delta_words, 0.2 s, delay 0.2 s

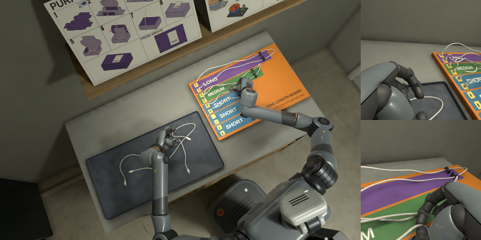R 236 1466 622, -30 94 15, 47 1 88, 0, tips 18 38 108, 24 51 109, 6 44 67, -13 41 60. L -90 1394 331, 75 64 16, 34 -18 -92, 9, tips 17 -28 107, 26 -65 109, 6 -44 75, -13 -40 67. Base. Camera 1508, -5 96 29, 100 5 0

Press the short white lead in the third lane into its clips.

R right 6 up 2 away 1 tipnear 1 ccw 11 tipright 5t501508496i500493496m500501497r500501497 Lt500500500i500500500m500500500r500500500 B500500500
